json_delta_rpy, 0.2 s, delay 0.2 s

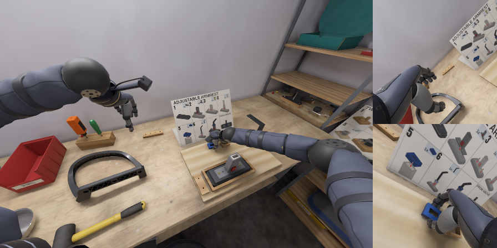R 650 -88 33, 0 0 -100, 93 37 0, 31, tips 15 24 124, 24 70 125, 6 70 125, -10 40 64, -21 39 58. L 451 248 360, 0 0 -100, -95 -31 0, 64, tips 15 -7 124, 21 -86 126, 4 -86 125, -13 -87 122, -28 -89 109. Base. Head 7 41. Camera 134 11 646, 75 10 -66, 13 -99 0

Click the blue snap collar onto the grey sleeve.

{"right": {"position": {"x": -1.4, "y": -0.6, "z": 16.4}, "grip": 0.16, "index": {"index_x": 0.8, "index_y": -1.0, "index_z": -1.1}, "ring": {"ring_x": 0.1, "ring_y": -0.1, "ring_z": -1.7}, "little": {"little_x": -0.3, "little_y": 0.5, "little_z": -1.2}}}
